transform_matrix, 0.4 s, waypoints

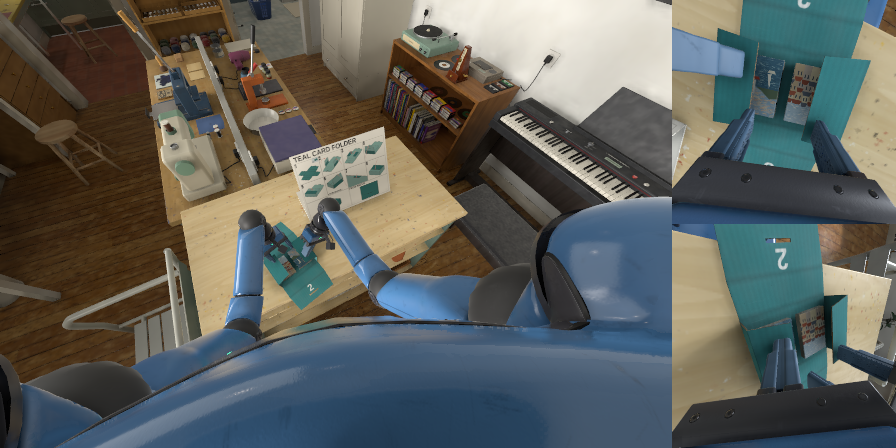R 451 28 66, -26 49 -84, -38 74 55, 0. L 470 121 73, -6 -18 -98, -47 87 -12, 72. Base. Camera 95 -14 876, 49 -11 -87, -21 -98 0
right matrix: -0.888 -0.383 -0.255 0.451 -0.460 0.744 0.485 0.028 0.004 0.548 -0.836 0.066; gripper: 0.000
left matrix: -0.878 -0.474 -0.064 0.470 -0.458 0.872 -0.175 0.121 0.139 -0.125 -0.982 0.073; gripper: 0.072
base: 0.000 0.000 0.000

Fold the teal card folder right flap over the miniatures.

right matrix: -0.888 -0.372 -0.271 0.448 -0.460 0.721 0.518 0.032 0.003 0.584 -0.812 0.061
left matrix: -0.871 -0.464 -0.161 0.475 -0.457 0.886 -0.083 0.113 0.181 0.001 -0.983 0.061
